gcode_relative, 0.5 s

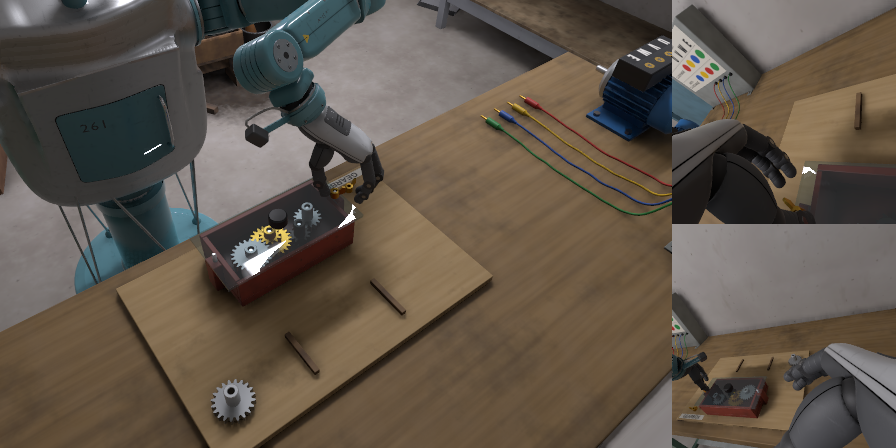R 436 -205 294, -12 82 -56, 98 0 -21, 96, tips 15 -12 123, 21 106 124, 4 106 125. L 608 214 90, 0 0 -100, -66 -76 0, 36, tips 17 -20 124, 24 -71 125, 6 -71 125. Camera 1074 -132 655, -55 39 -74, 56 83 3

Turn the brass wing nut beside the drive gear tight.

T2 G91 G1 X-8.3 Y7.4 Z-0.1 A0.0 B0.0 C0.0 S35.5
T2 M100 (thumb) -2.3 -3.0 0.6
